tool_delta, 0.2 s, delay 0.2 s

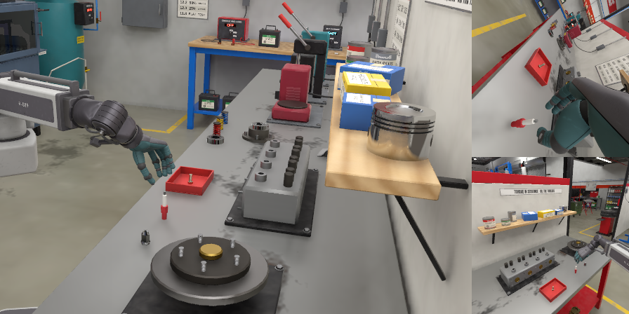R -185 530 1339, 36 93 -6, 36 -8 93, 35, tips 15 23 121, 21 72 123, 4 73 123, -12 74 120, -27 75 108. Camera 660, 2 33 95, 100 -6 0

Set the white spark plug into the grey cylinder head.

R503500504500501500501t500500500i500501500m500501500r500500500l500500500
